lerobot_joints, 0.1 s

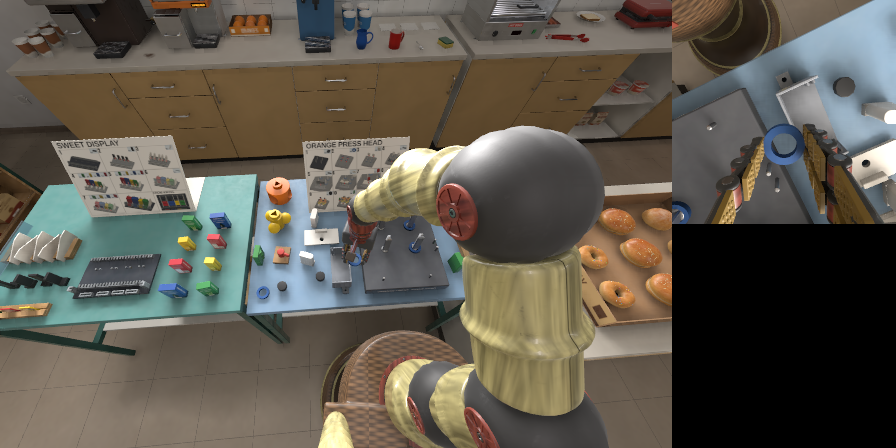R joints -21 -1 37 114 2 29 34, 412 154 148, 0 2 -100, 26 97 2, 43. Torso joints 253. Base. Camera 45 198 930, 53 3 -84, 6 -100 0
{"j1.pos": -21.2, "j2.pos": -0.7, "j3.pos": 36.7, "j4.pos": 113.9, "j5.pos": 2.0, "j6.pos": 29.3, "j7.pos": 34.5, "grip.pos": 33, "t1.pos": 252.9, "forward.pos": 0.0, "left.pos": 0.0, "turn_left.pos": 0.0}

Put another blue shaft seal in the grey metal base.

{"j1.pos": -15.0, "j2.pos": -0.5, "j3.pos": 34.7, "j4.pos": 112.1, "j5.pos": 0.4, "j6.pos": 33.1, "j7.pos": 29.6, "grip.pos": 26, "t1.pos": 252.9, "forward.pos": 0.0, "left.pos": 0.0, "turn_left.pos": 0.0}
